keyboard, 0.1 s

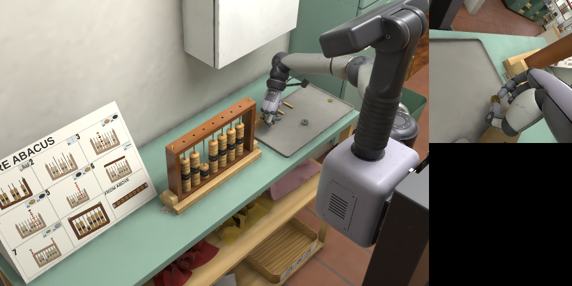R 184 1053 1282, 0 100 0, -45 0 -89, 5, tips 15 26 90, 15 50 91, 5 37 55, -8 34 49. Base. Camera 1086, 0 66 75, 100 0 0

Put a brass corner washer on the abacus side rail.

> a1 r5 s1 e3 x5
